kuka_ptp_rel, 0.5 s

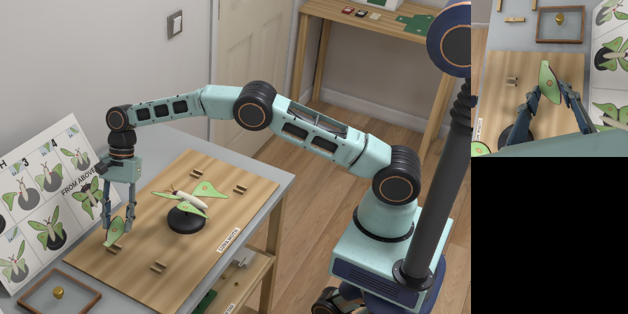R joints -15 66 0 47 24 71 78, 646 277 896, -14 36 -92, 95 33 -1, 47. Torso joints 369. Base. Camera -106 1053 1920, 37 -70 -60, -86 -50 5

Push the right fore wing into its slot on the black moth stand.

PTP_REL {A1 -2.83, A2 -10.01, A3 -6.15, A4 1.62, A5 -7.91, A6 10.26, A7 4.71}
GRIP(34.7)
